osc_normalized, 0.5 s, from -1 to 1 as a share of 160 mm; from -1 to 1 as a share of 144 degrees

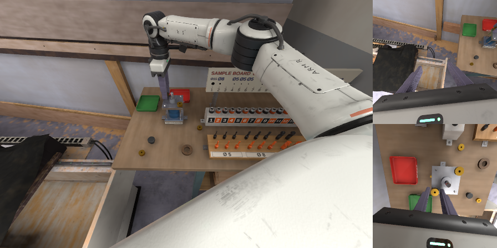R 615 -164 133, 0 0 -100, -84 55 0, 34. L 450 310 325, 49 -9 -87, -17 -99 1, 85. Base. Head -26 50. Camera 139 -34 490, 57 -29 -77, -45 -90 0

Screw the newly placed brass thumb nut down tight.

[0.000, 0.000, 0.000, 0.000, 0.000, 0.117, 0.47, 0.000, 0.000, 0.000, 0.000, 0.000, 0.000, -0.32, 0.000, 0.000, 0.000, 0.000, 0.000]
